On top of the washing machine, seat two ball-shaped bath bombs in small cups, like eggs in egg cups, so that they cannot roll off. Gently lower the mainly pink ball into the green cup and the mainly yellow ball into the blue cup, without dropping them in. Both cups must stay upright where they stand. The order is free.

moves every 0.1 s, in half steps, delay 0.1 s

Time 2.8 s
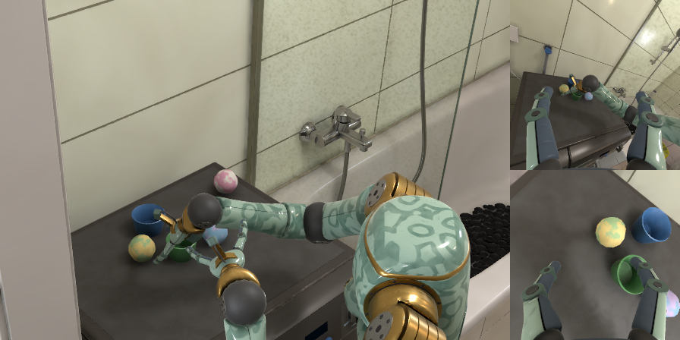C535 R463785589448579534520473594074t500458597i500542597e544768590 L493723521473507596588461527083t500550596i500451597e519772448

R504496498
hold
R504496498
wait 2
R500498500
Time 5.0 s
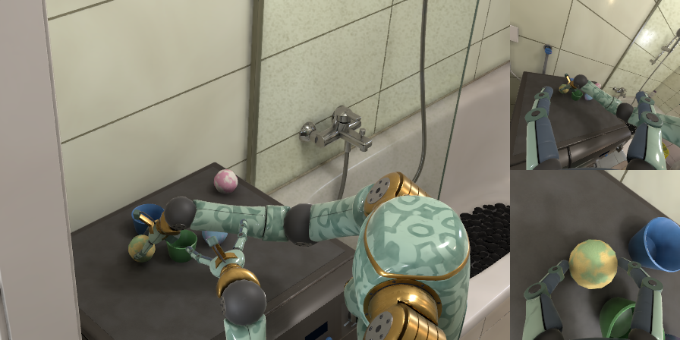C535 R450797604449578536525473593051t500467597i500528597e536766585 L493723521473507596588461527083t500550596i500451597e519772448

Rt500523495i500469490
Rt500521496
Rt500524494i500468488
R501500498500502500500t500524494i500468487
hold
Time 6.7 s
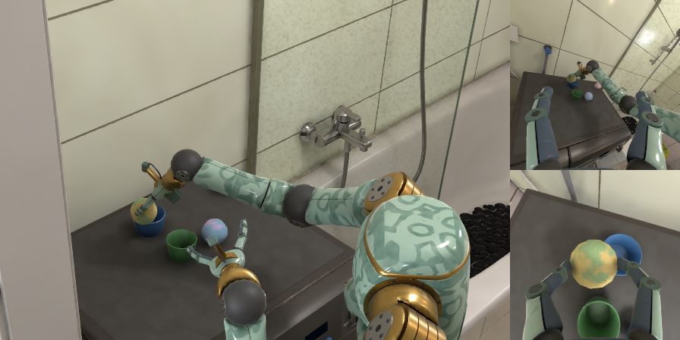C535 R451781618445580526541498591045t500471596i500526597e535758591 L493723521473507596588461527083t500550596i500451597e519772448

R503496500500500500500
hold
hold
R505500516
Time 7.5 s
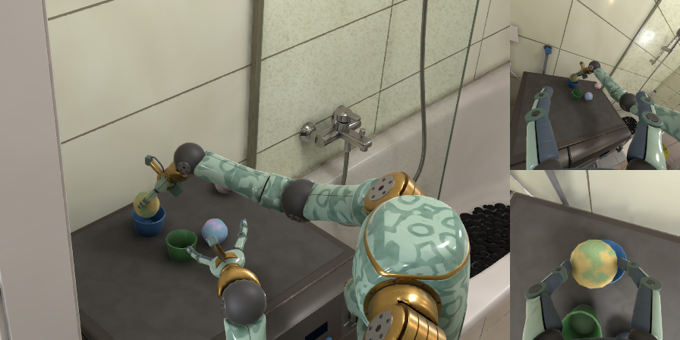C535 R452783627445580525541500591045t500471596i500526597e534756592 L493723521473507596588461527083t500550596i500451597e519772448

R505542511
R503532502
R504522498
R502516497
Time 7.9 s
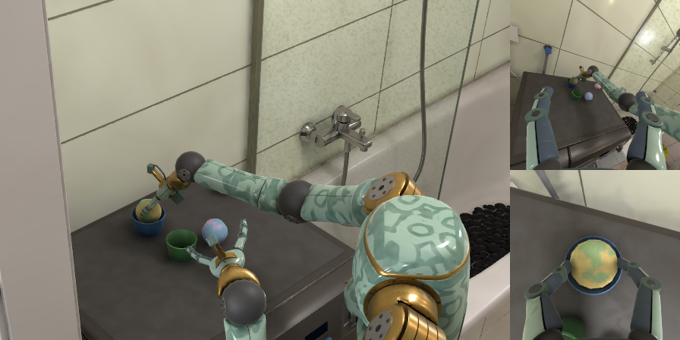C535 R452791630445580525541500591045t500471596i500526597e533756591 L493723521473507596588461527083t500550596i500451597e519772448

R502514497
R502508497
hold
hold
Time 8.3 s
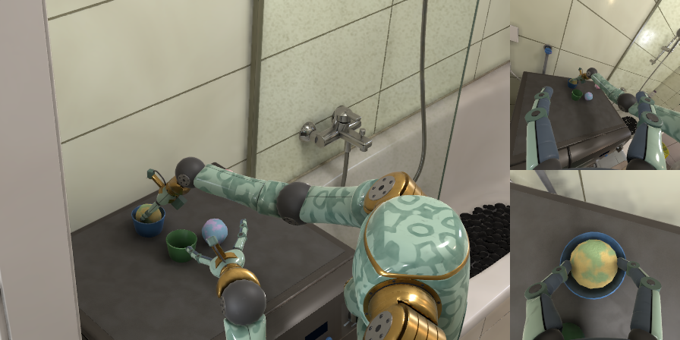C535 R452794630445580525541500591045t500471596i500526597e532756590 L493723521473507596588461527083t500550596i500451597e519772448

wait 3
R504496495
hold
hold
R504496498
hold
Rt500518497i500474492
Rt500506500i500491499
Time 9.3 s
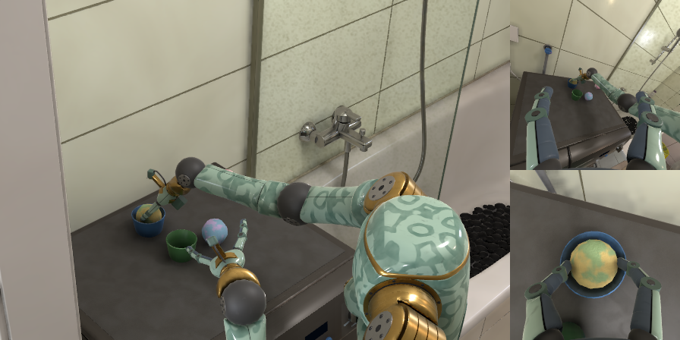C535 R452794630445580525541500591045t500471596i500526597e532756590 L493723521473507596588461527083t500550596i500451597e519772448

Rt500499500i500501500
Rt500497500i500503500
Rt500497500i500503500
Ri500503500
Rt500500499
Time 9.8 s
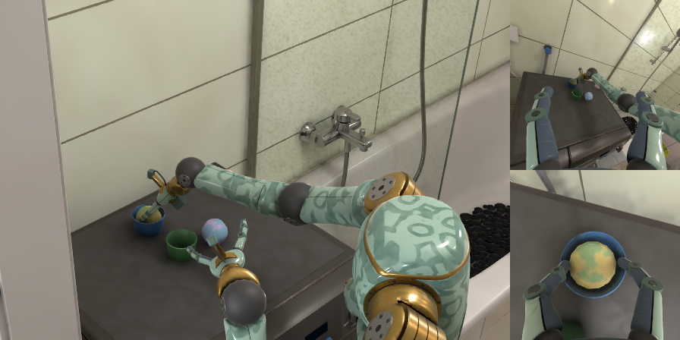C535 R452794630445580525541500591051t500468596i500529597e532756590 L493723521473507596588461527083t500550596i500451597e519772448

Rt500501500
R502494497t500496500i500507500
R502478497t500490500i500515499
R506460499i500515499
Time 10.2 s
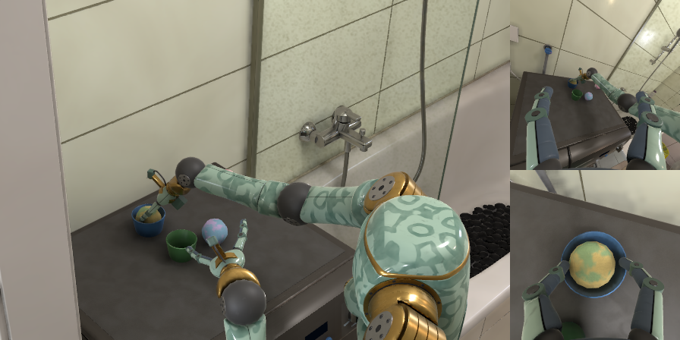C535 R452794630445580525541500591053t500467596i500531597e532756590 L493723521473507596588461527083t500550596i500451597e519772448

R520440510500506500500t500494500i500508500
R535432523500514500500i500501500
R561450542500524500500
R580474556500532500500
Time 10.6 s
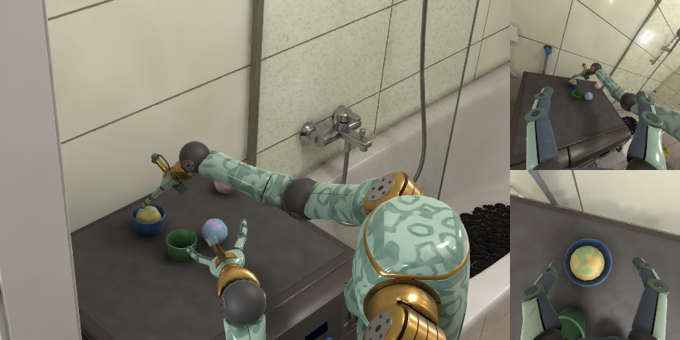C535 R455783633446580528546500589076t500458596i500544597e536755594 L493723521473507596588461527083t500550596i500451597e519772448

R589488565500536500500e560500534
R590496566500536500500
R590500566500536500500
R589504565500536500500
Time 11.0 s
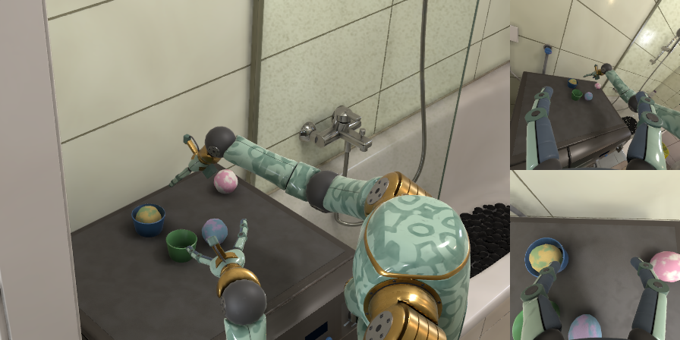C535 R471780645453580539564500577074t500457596i500542597e549756601 L493723521473507596588461527083t500550596i500451597e519772448

R587514561500534500500
R582520558500530500500
R565520547501518498500
R546516531
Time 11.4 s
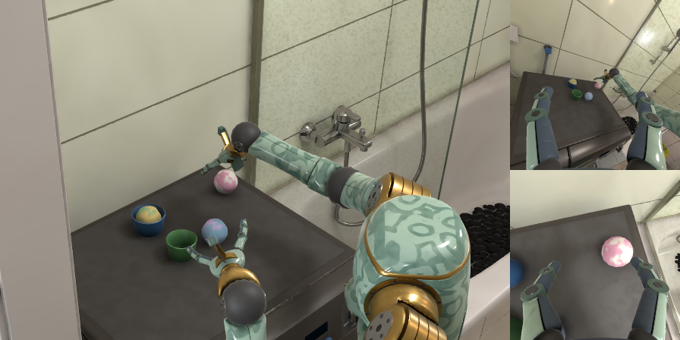C535 R491783660466580550583500556074t500457596i500542597e559756605 L493723521473507596588461527083t500550596i500451597e519772448

R524508515500502500500
hold
R502498497
hold
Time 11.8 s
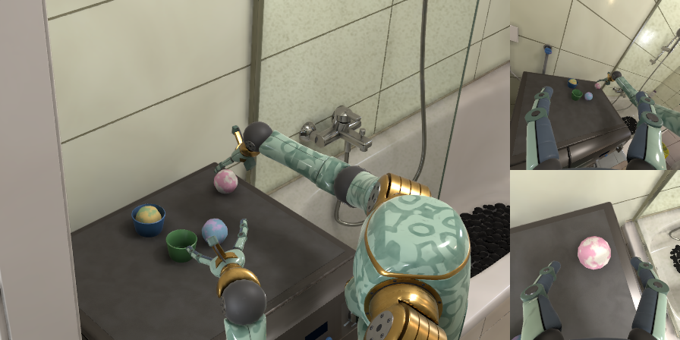C535 R497785665468580551584500554074t500457596i500542597e562755605 L493723521473507596588461527083t500550596i500451597e519772447

hold
R498514503
R494530508
R491542513
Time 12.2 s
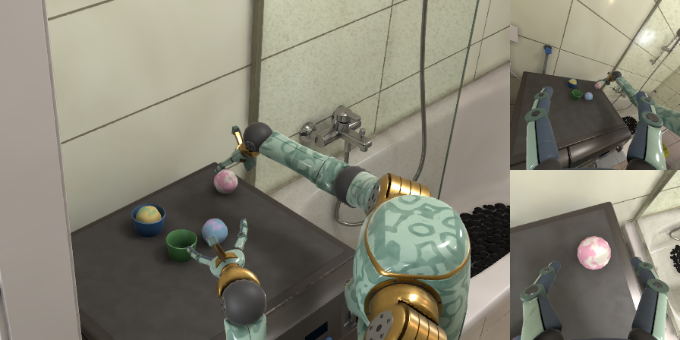C535 R497787666468580551584500554074t500457596i500542597e561756605 L493723521473507596588461527083t500550596i500451597e519772447

R491544513t500505500i500495500
R495534511
R496522505i500497500
R498514503t500506501i500491501
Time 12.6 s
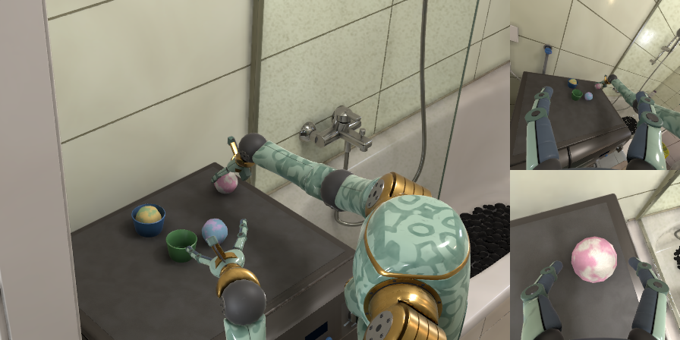C535 R495796669468580551584500554067t500461596i500539597e554756603 L493723521473507596588461527083t500550596i500451597e519772448

R499510502t500501500i500498500
R500506500t500505501i500488501
Rt500498500i500502500
hold
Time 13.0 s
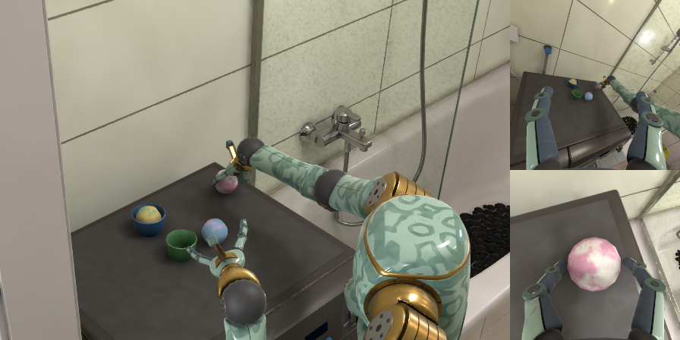C535 R494799670468580551584500554058t500465597i500534597e551756602 L493723521473507596588461527083t500550596i500451597e519772448

Rt500501500i500497500
Rt500511500i500481498
Rt500521498i500468493
Rt500503499i500499499
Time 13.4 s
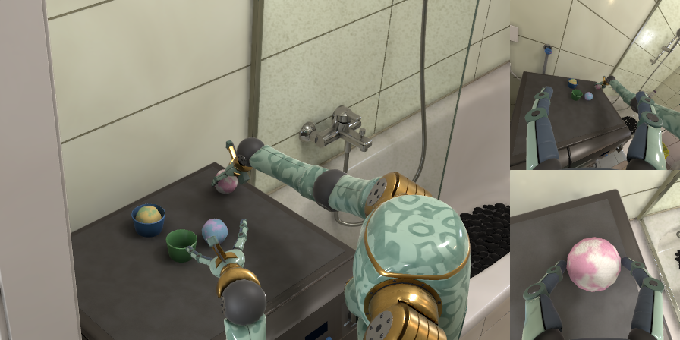C535 R494799670468580551584500554054t500466597i500531597e551756602 L493723521473507596588461527083t500550596i500451597e519772448

Rt500512499i500488498
Rt500521497i500475494
Rt500524496i500468491
Rt500524495i500466489
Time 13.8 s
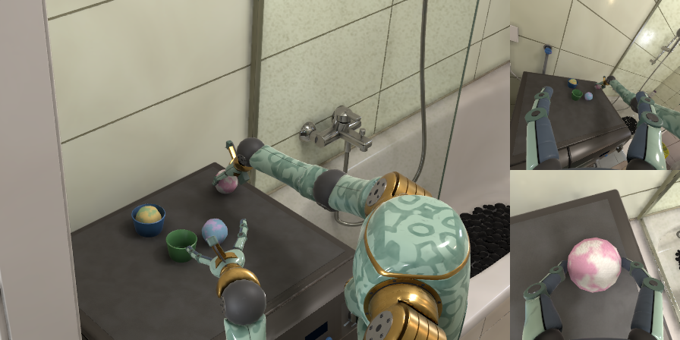C535 R494799670468580551584500554051t500468597i500530597e551756602 L493723521473507596588461527083t500550596i500451597e519772448

Rt500524495
Ri500466489
hold
R502494497
R502484497
R504472495502498501500
R501450488500496500500
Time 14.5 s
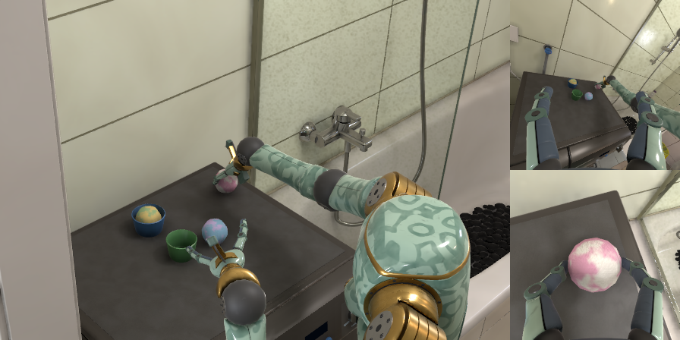C535 R494798670468580551584500554051t500469597i500530597e551756602 L493723521473507596588461527083t500550596i500451597e519772448

R495434474500492500500
R483436445500482500500e533496512
R474448417498476499500
R469468400497472498500
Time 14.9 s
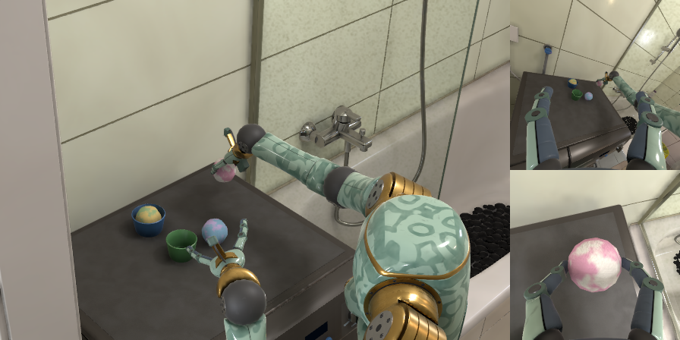C535 R492786664464580548580500560051t500469597i500530597e557755605 L493723521473507596588461527083t500550596i500451597e519772447

R465484395498472499500
R465494392498472499500
R465498392498472499500
R465498395498474499500e488514489
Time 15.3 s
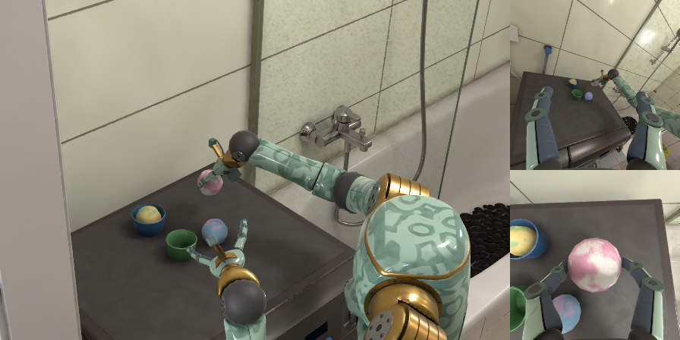C535 R484782643457581539567500575051t500469597i500530597e561759603 L493723521473507596588461527083t500550596i500451597e519772447

R468498402498476499500
R475496422498484499500
R481496444500492500500
R492496470500496500500
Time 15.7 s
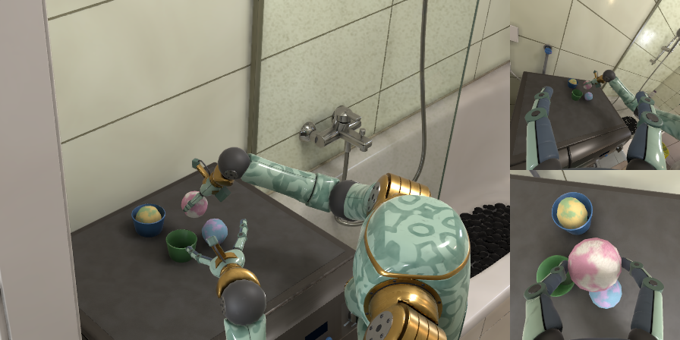C535 R477782623452582531553500585051t500469597i500530597e559762601 L493723521473507596588461527083t500550596i500451597e519772448

R498498489
hold
hold
hold
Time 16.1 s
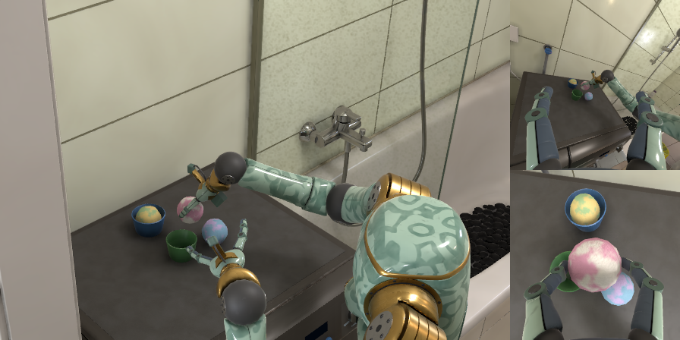C535 R476782619451582530552500585051t500469597i500530597e558763600 L493723521473507596588461527083t500550596i500451597e519772448

R502496497
R499498487
R493500472
R488506459
R484516451
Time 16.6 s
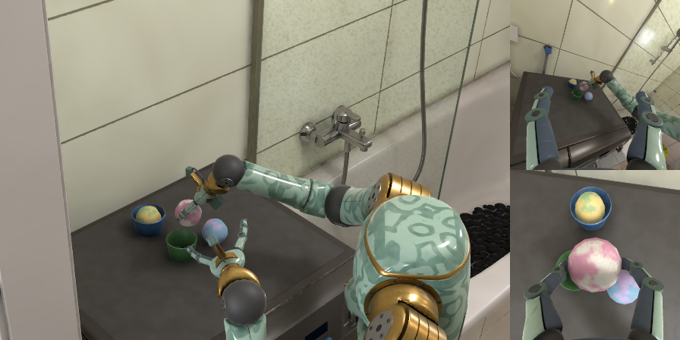C535 R474783616451582530552500585051t500469597i500530597e557763599 L493723521473507596588461527083t500550596i500451597e519772448

R486526458
R495534474
R499532487
R502524494
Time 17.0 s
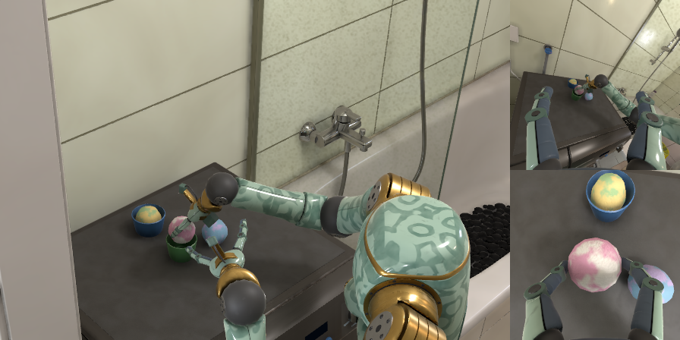C535 R472789609451582530552500585051t500469597i500530597e555767595 L493723521473507596588461527083t500550596i500451597e519772448

R502518497
R503516500
R503510500
hold
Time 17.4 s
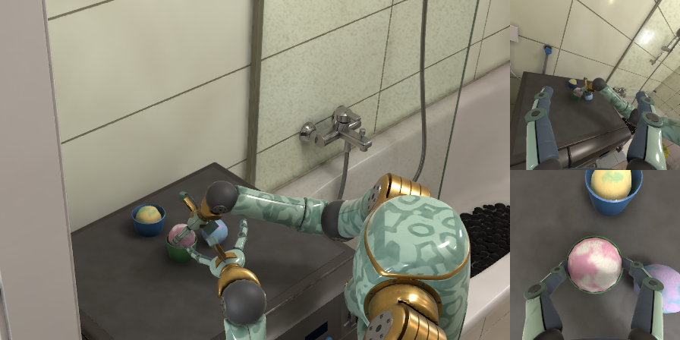C535 R472794609451582530552500585051t500469597i500530597e555769594 L493723521473507596588461527083t500550596i500451597e519772448

R502498497
hold
R501498498
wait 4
R501498498
hold
hold
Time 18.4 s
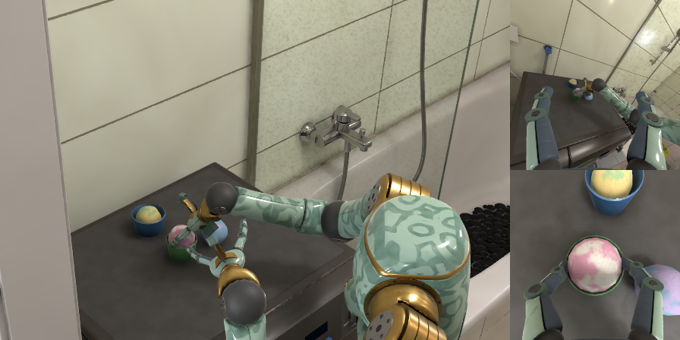C535 R472794609451582530552500585051t500469597i500530597e555769594 L493723521473507596588461527083t500550596i500451597e519772448

Rt500518497i500473493
Rt500506500i500490500
Rt500499500i500501500
Rt500497500i500503500
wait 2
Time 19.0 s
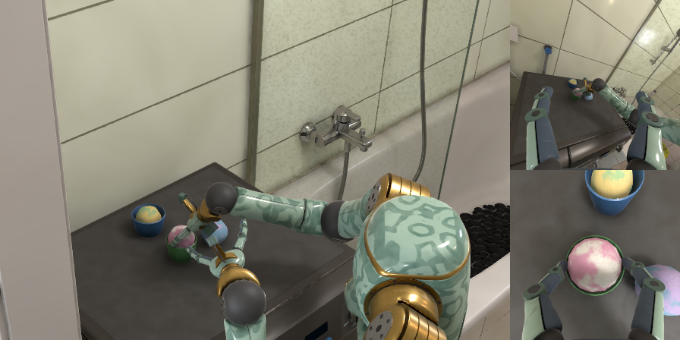C535 R472794609451582530552500585056t500466596i500532597e555769594 L493723521473507596588461527083t500550596i500451597e519772448

R501494498t500495500i500506500
R501482498t500486500i500516500
R504464498t500486500
R510444493e498482516
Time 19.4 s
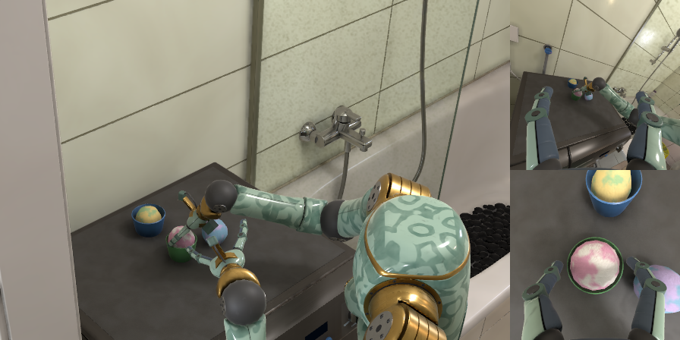C535 R471792609451582530552500585075t500457597i500542598e555769594 L493723521473507596588461527083t500550596i500451597e519772448

R519430487e502478521
R539426477i500501500
R556428467
R565436458
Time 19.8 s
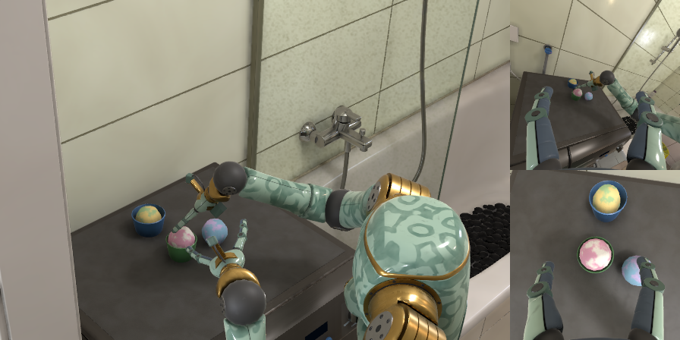C535 R477778605451582530552500585083t500450596i500549597e556765598 L493723521473507596588461527083t500550596i500451597e519772448

R565446458
R555460466
R541472475
R521484485
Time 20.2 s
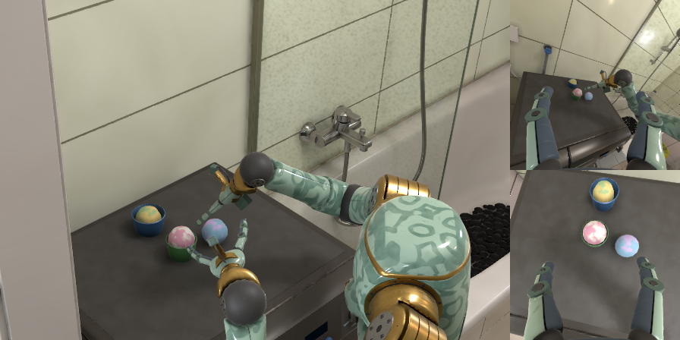C535 R489768598451582530552500585083t500450596i500549597e563763601 L493723521473507596588461527083t500550596i500451597e519772448

hold
R501498498
hold
hold
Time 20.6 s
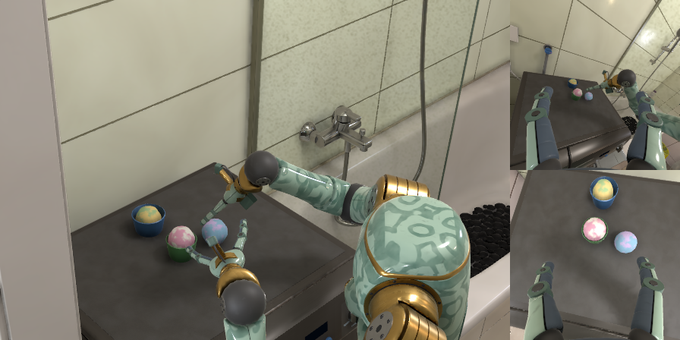C535 R491766597451582530552500585083t500450596i500549597e563763601 L493723521473507596588461527083t500550596i500451597e519772448

hold
hold
hold
hold
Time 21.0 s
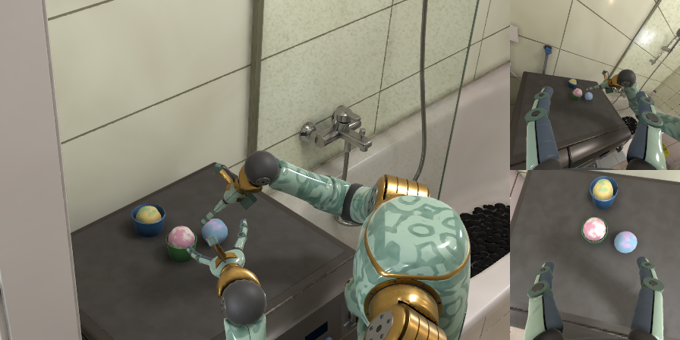C535 R491767597451582530552500585083t500450596i500549597e563763601 L493723521473507596588461527083t500550596i500451597e519772448

hold
hold
hold
hold
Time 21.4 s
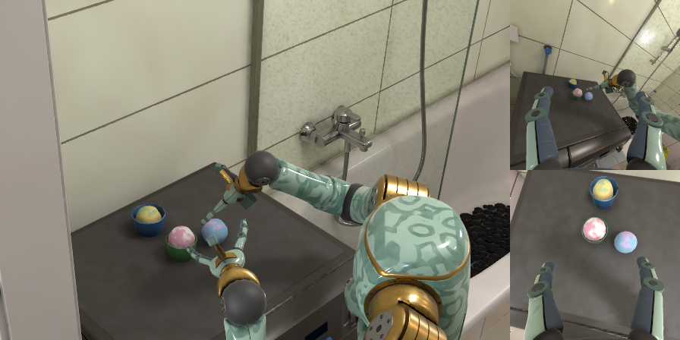C535 R491767597451582530552500585083t500450596i500549597e563763601 L493723521473507596588461527083t500550596i500451597e519772448

done
